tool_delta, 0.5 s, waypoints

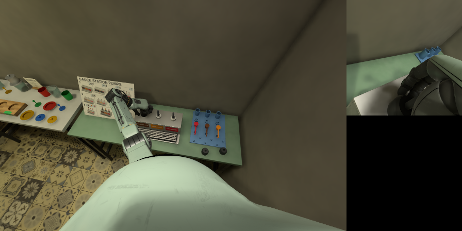R -208 808 573, 0 100 -1, 94 0 34, 46, tips 18 24 148, 31 88 150, 8 89 149, -14 51 68. Base. Head -8 56. Camera 945, 0 83 56, 100 0 0

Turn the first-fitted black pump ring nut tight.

R499501501499500420505t501497500i500502500m500502500r500498507 B500500500
